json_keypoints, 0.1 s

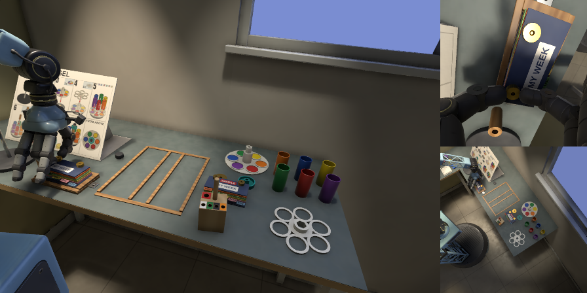R 644 235 853, -8 0 -100, -100 4 8, 16, tips 0 -22 158, 30 110 169, 0 18 159, -30 110 168. Camera 55 -239 1268, 88 -4 -48, 1 -100 9
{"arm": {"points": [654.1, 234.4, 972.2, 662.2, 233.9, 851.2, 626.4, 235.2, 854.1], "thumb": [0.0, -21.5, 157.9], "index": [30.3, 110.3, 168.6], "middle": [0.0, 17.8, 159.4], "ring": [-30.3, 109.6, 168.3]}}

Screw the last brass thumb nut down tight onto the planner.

{"arm": {"points": [653.3, 234.1, 970.9, 659.8, 233.7, 849.9, 626.7, 234.7, 852.7], "thumb": [0.0, -19.6, 157.3], "index": [30.3, 115.3, 165.6], "middle": [0.0, 16.0, 158.8], "ring": [-30.3, 109.3, 168.4]}}
